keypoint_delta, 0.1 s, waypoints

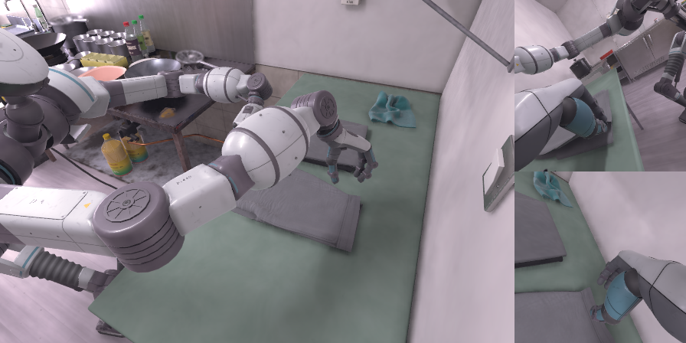R 230 572 588, 3 98 -17, 98 0 20, 50, tips 21 23 153, 30 93 154, 6 93 154. L -94 659 846, -12 92 -38, 27 40 88, 0, tips 22 -48 154, 30 -67 156, 5 -63 155. Base. Camera 697, -4 68 73, 100 5 0

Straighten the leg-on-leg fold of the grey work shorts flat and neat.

R500500501496500496505501499t500500500i500500500m500500500 L502503510499497492497491485t501484495i499512496m500505497 B500500500
